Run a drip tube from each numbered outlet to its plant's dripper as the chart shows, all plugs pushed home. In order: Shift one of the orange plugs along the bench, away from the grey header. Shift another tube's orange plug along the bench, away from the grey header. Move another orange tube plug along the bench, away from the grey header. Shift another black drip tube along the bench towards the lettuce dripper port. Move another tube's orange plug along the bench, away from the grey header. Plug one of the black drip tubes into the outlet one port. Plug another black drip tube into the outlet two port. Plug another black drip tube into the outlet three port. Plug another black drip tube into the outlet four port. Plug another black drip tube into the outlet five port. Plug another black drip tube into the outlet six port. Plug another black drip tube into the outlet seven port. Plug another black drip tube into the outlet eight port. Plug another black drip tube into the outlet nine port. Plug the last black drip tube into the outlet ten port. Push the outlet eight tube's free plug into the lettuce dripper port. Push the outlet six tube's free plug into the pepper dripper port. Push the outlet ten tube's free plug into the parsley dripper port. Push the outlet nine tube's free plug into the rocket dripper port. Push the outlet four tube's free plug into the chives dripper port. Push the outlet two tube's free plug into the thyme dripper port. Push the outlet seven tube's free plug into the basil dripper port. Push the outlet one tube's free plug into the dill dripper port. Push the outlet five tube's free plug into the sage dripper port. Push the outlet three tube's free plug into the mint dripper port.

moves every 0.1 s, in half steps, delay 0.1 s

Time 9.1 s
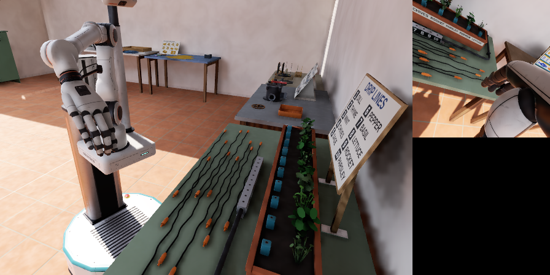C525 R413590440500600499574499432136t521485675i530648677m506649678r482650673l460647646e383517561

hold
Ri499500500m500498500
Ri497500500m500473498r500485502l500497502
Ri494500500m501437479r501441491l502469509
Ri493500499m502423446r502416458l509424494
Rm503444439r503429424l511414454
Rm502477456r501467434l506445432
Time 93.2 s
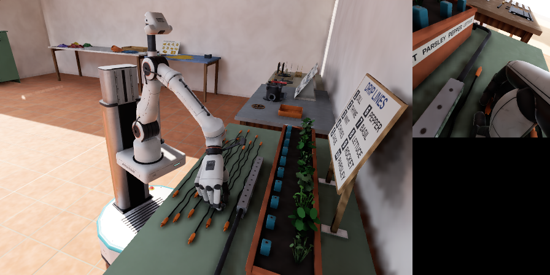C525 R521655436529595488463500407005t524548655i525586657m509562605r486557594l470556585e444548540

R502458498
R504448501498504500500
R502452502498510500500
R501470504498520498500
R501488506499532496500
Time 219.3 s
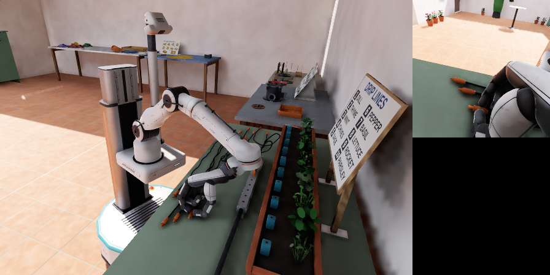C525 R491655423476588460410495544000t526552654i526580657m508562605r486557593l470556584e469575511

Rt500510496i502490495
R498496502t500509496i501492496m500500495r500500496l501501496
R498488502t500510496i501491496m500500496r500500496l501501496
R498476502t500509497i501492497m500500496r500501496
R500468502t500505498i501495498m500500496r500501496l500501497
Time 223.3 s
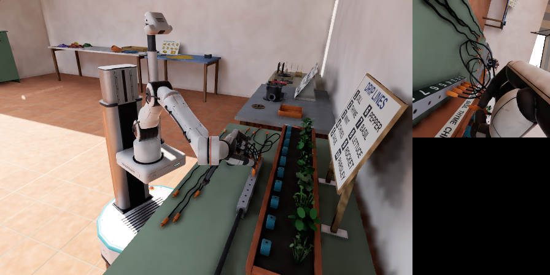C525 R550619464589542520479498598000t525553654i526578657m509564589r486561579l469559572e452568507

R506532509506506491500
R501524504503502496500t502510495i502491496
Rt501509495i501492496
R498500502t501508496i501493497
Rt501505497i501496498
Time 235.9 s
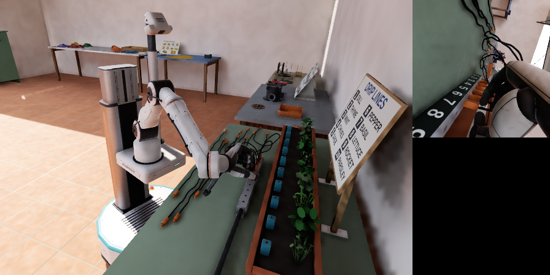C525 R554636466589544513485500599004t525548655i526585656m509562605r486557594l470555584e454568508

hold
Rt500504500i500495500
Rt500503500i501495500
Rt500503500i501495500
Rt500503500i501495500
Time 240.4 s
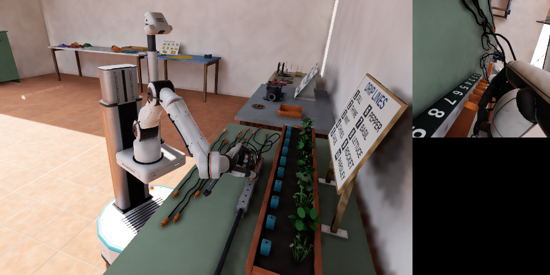C525 R555636466589544513485500599000t522558653i527575657m509564589r486561579l469559572e454568508

hold
Rt505512494i503487492m500499501r500500501l500500501
Rt504504497i501495496m500501504r500500504l501498503
Rt502494500i498506499m500499508r500497511l501499506
Rt501490501i495511500m500497512r500498508l501498507
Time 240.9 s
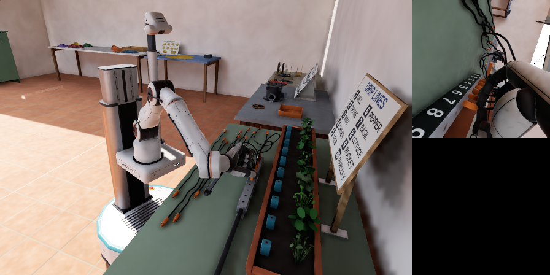C525 R555636466589544513485500599000t523558653i529575656m509564591r486560582l469558574e454568508

Rt502489502i497511501m499498511
R498498502m499499510r500500504
Rt500498501i499501501r500500504l500500502
Ri500499500m500501505l500500502
R490496500r500499502l500500502
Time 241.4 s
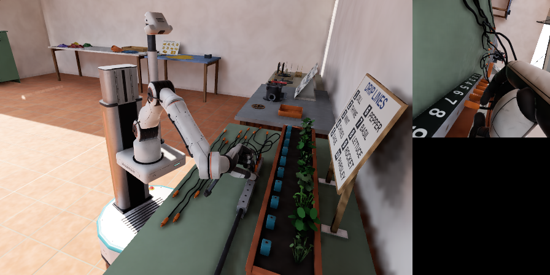C525 R555636466589544513485500599006t524547655i525587657m509561606r486558592l469557581e454568507

R470490498l500500502
R456476495m500501500
R454460495l501499501
R454456497497494505500l501499501
R451462500492484519500m500500498
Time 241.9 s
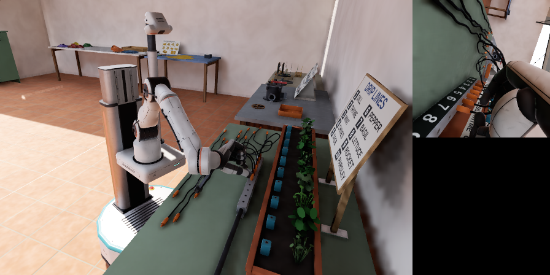C525 R545631465589544513485500599006t524547655i525586657m509562608r486557594l469556583e450565509

R449476502488476530500
R450492504487474534500l500500501
R452500506484472536500
R451502508482472537500
R451502508480472537500
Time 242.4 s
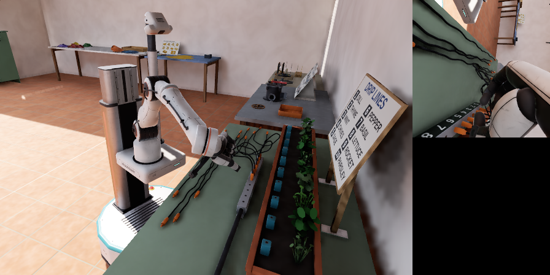C525 R529628466567571523461507592005t524547655i525586657m509562606r486557594l469556585e451564511

R452504506478474536500
R456506507476474536500
R458506506474474536500
R460508504474476536500
R463510502474476536500
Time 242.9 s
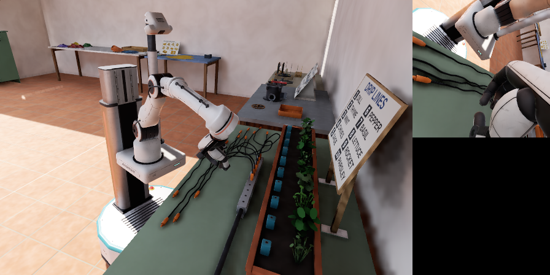C525 R516631467540590517441511580005t524547655i525586657m509562606r486557594l469556585e454562515

R467512501474476536500
R471514500474478536500
R474516499472480535500
R476518497472480535500
R480518496470478535500
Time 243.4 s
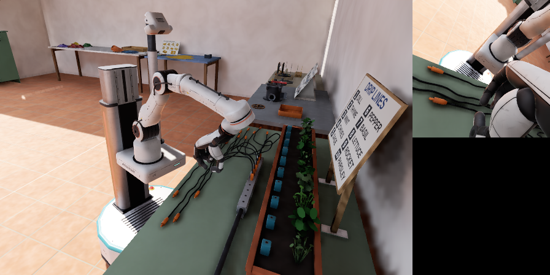C525 R505636465506600496422507562005t524547655i525586657m509562606r486557594l469556585e459560524

R483520494470478535500
R485518493469480532500
R485520493469480530500
R487522495470478528500
R485524493468478526500
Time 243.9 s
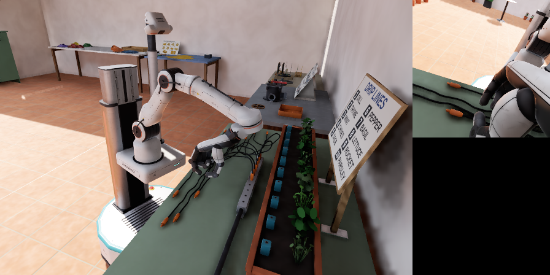C525 R500641461481592467410498544005t524547655i525586657m509562606r486557594l469556585e463559531

R488530491476484519500
R491538492488492510500
R493536494
hold
R498502502
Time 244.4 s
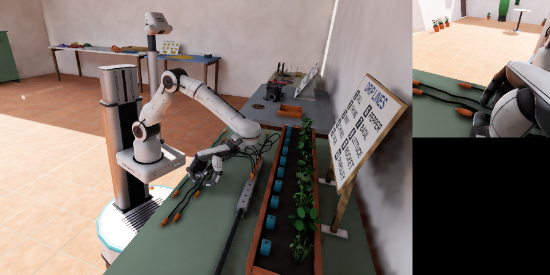C525 R498649458476586454408494538005t524547655i525586657m509562606r486557594l469556585e466560532

hold
R498500500500500500500
R495500493
R492498480
R488498471498502500500
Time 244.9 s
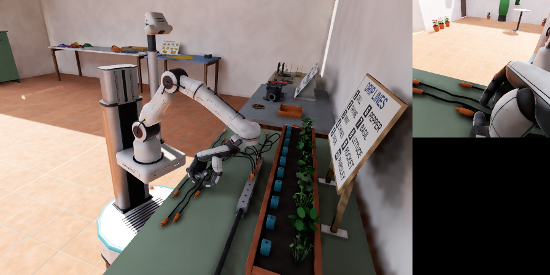C525 R497649457476586454408494538005t524547655i525586657m509562606r486557594l469556585e466561531

R488502469
R489504473
R493508484
R495512493
R498514500
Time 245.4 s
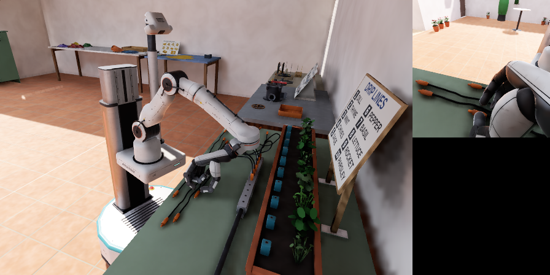C525 R496651451476585454408494539005t524547655i525586657m509562606r486557594l469556585e466562528

R500510500
R507506497
R511502494
R511500494
R509502498
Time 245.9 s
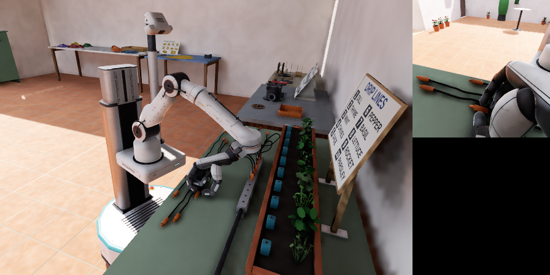C525 R497653450475585454408494539005t524547655i525586657m509562606r486557594l469556585e468564527

R502506498
R498508500
R496510501
R495508503500500498500
Rt499500500
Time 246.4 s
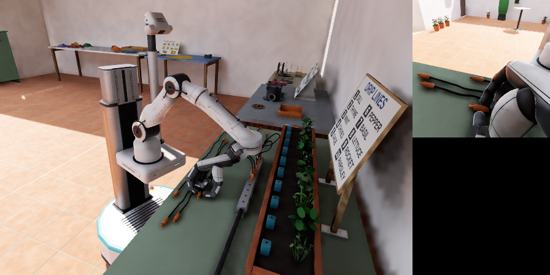C525 R498655450476585454408495539005t525548654i525586657m509562606r486557594l469556585e469565526

R496506501
hold
Rt498500501
Ri500499500
Rt498504501i500495500
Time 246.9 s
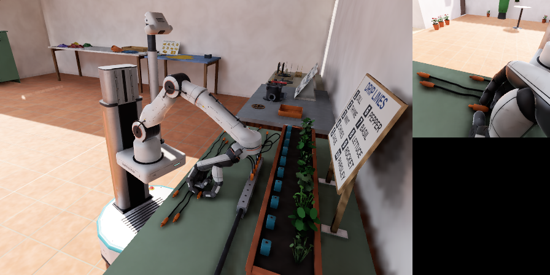C525 R498655450477585454408496539005t526548654i525586657m509562606r486557594l469556585e469564526

Ri501495500
Ri501495500
Rt499503501i501494500
hold
Rt499499500i500498499
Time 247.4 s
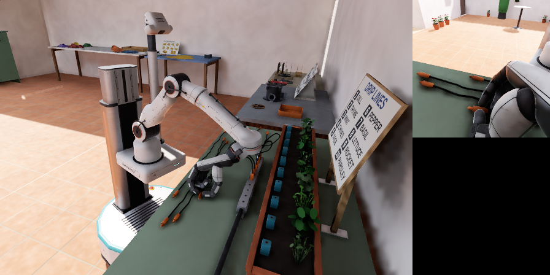C525 R498655450477585454408496539000t526551655i526580658m509562605r486557594l469556585e469564526

Rt499505498i501494497m500500498r500500498l501500498
Rt500509496i502490495m500499495r500500496l501501496
Rt500512495i502488494r500500496
Rm500500495r500500496l501501496
R496500501m500500495r500500496l501501497
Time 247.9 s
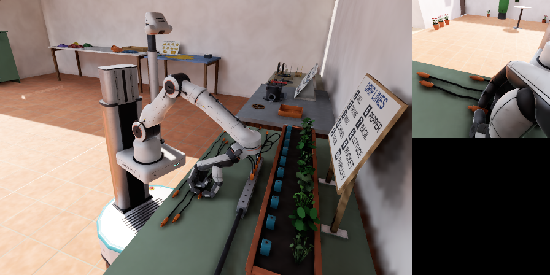C525 R498655450476585454408496539000t526551654i527577656m509561601r486557590l470557581e469564526

R496492501r500500496l501501497
R496482501m500500496r500501496l500501497
R496470501t500510496i502491496m500500496r500501496l500500497
R498466500t499507497i501494497m500500496r499501496l500500497
R498466500t500505498i501495498m500500496r499501496l500501497
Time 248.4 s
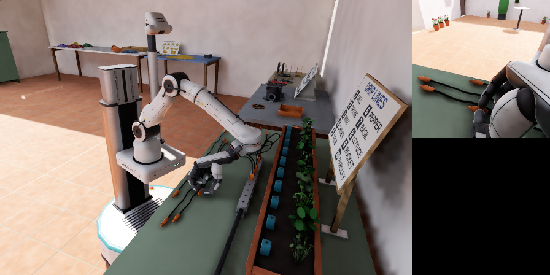C525 R498651450476586454408495539000t525552655i527577657m509562594r486558584l470558576e468563527

R498470500t500506497m500501497l500501497
R498474500m500501497r500502498l500501498
R498486500i501494497m500502498
Ri500495497r500502499
Rr499502499
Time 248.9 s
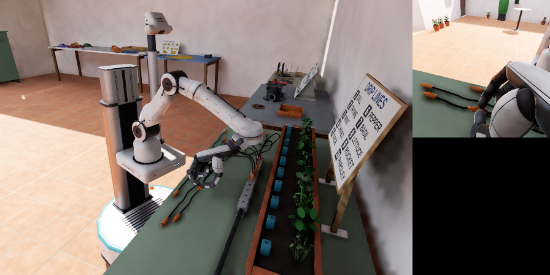C525 R498645450476586454408495539000t525552655i527577657m509563589r486560580l469559573e466562528

hold
R500498502
R504494501503504496500
R510490500508510491500
R518486502515516485500i501494497
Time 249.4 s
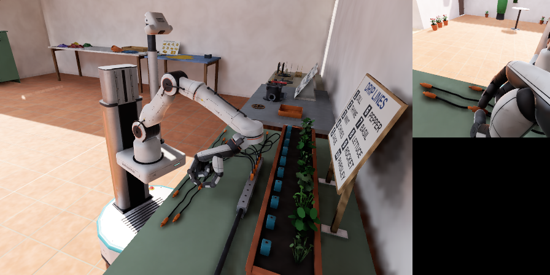C525 R499644450477587456409496541000t525552655i526578657m509564589r485561579l469559572e466562528

R526482503519520477500t501507497
R530478502522522474500t501508496i502492496
R530478502522524472500t501509496i502491495
R533476501521524468500t501511495i502490494
R534476503519522465500t501512495i502489494
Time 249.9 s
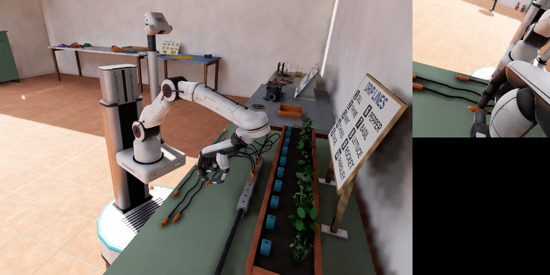C525 R507640452490597477419506559000t525552655i527577657m509564589r485561579l469559572e468567521

R534476503519522465500
R536476503519522465500
R536476503520520463500
R536478503522520464500
R536480503522520464500
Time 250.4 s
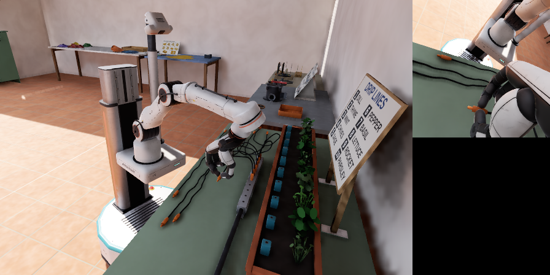C525 R519634454518598495437516576000t525552655i527578657m509564589r485561579l469559572e465570513

R536482503522518464500
R536482503524518464500
R536486503526518464500
R536488503526518464500
R536488503526518464500
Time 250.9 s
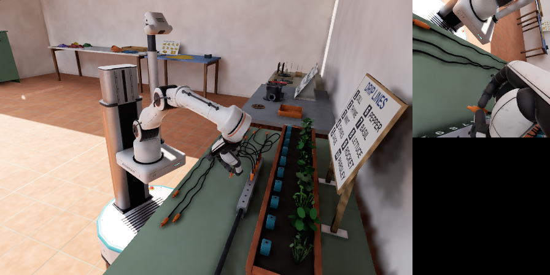C525 R533629456550586511458513590000t525552655i527578657m509564589r485561579l469559572e460573506

R534490503526518464500
R534494503526518464500
R534494505526518464500
R532494505524520464500
R530494504521520466500
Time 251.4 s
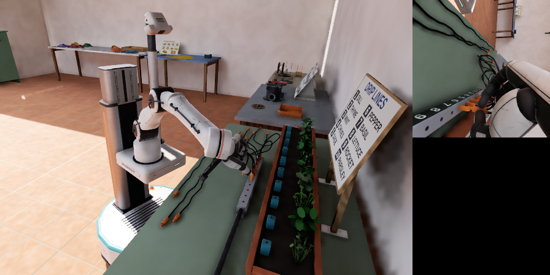C525 R544626457576562519475500597000t525552655i527578657m509564589r485561579l469559572e455573502

R527496506519520467500
R520510504514516474500
R509526504505508485500
R502526502501504494500
R500512502t502510495i501490494
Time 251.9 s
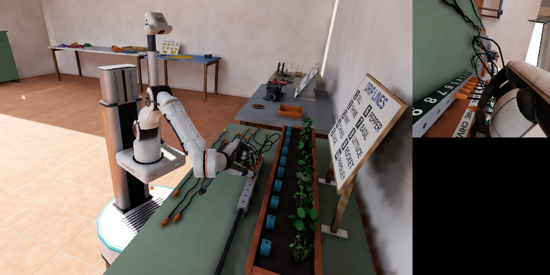C525 R549628457587546516485493599000t525552655i527578657m509564589r485561579l469559572e453572503

Rt502508496i501491495
Rt501505497i500495497
hold
hold
hold
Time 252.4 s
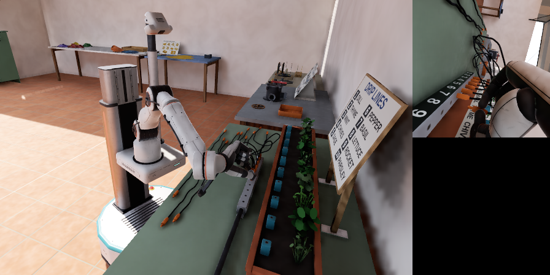C525 R549629457588546516486494599000t525552655i526577657m509564589r485561579l469559572e453572503

hold
hold
hold
hold
hold
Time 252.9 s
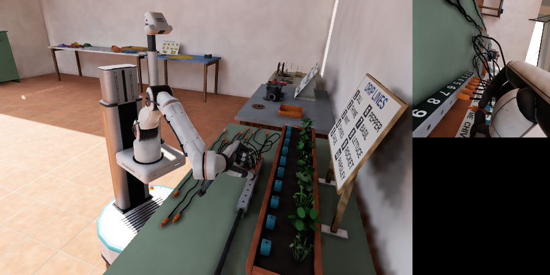C525 R549629457588546516486494599000t525552655i526577657m509564589r485561579l469559572e453572503

hold
hold
hold
hold
hold
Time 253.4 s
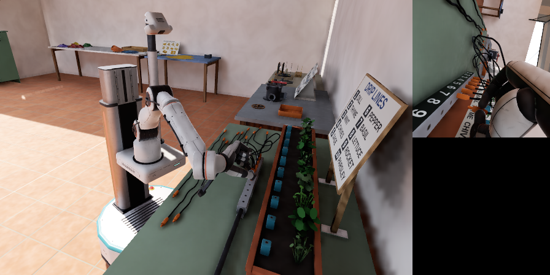C525 R549629457588546516486494599000t525552655i526577657m509564589r485561579l469559572e453572503

hold
hold
hold
hold
hold
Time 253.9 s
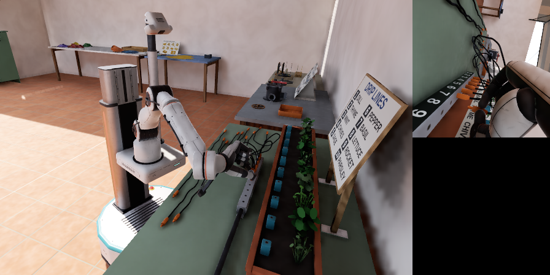C525 R549629457588546516486494599000t525552655i526577657m509564589r485561579l469559572e453572503

hold
hold
hold
R498510502500500498500
R497522504
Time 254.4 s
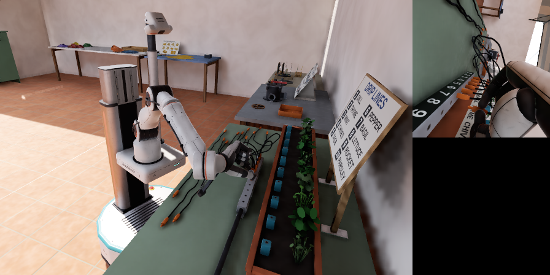C525 R549629457588546516486494599000t525552655i526577657m509564589r485561579l469559572e453572503

R500526502498500498500
R500522502496500497500
R499524504498500498500
R497522504498500498500
R498512502
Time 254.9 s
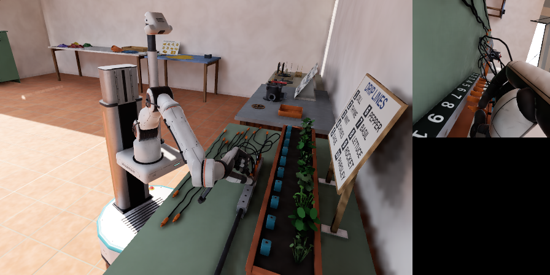C525 R550637458589543515485495599000t525552655i526577657m509564589r485561579l469559572e454573502

hold
hold
hold
hold
R500500500501500496500
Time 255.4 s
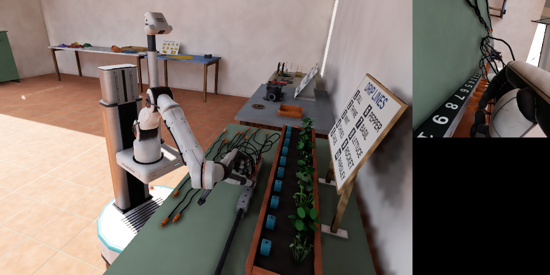C525 R549637458589543515485496599000t525552655i526577657m509564589r485561579l469559572e454573502

R502504500503500495500
R500506502
R500504502
R498504502
R498506502
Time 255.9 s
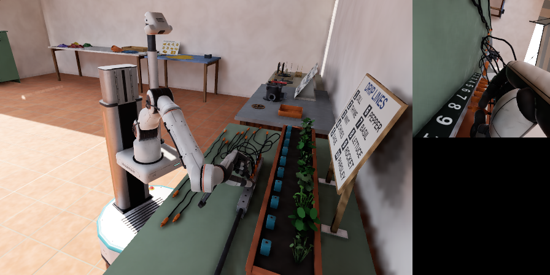C525 R550639458590541516485495599000t525552655i526578657m509564589r485561579l469559572e454574501

Rt501506498i501494497
Rt502508497i502493496
Rt502509496i502492495
Rt502510496i502491495
Rt502511495i501489494
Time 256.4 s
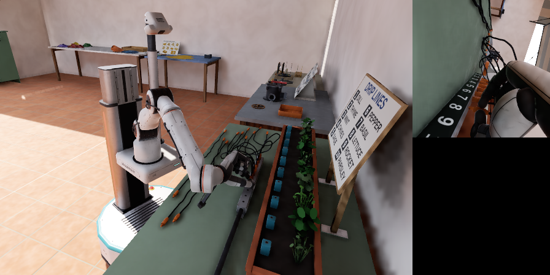C525 R550639458590541516485495599000t524552655i527578657m509564589r485561579l469559572e454574501

R500498502i502489494
R500492502
R500488502
R500488502t502508497i501492496
Rt502505498i500495497
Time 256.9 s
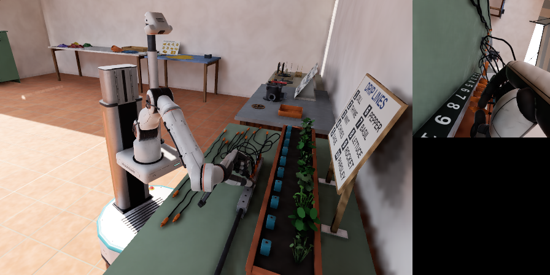C525 R550638458590541516485495599000t525552655i527578657m509564589r485561579l469559572e454574501

Rt501505498
R498498500
hold
hold
R498500502496500499500
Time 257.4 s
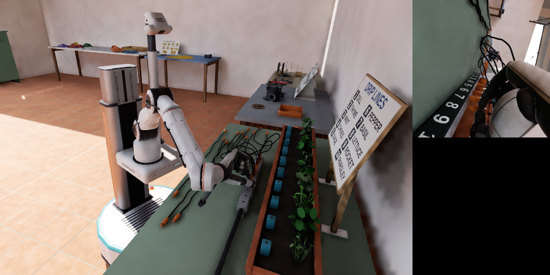C525 R550637458590541516485495599000t525552655i526578657m509564589r485561579l469559572e454574501

R495500503492500498500
R495500503
R498502502
R500506500
R500506500
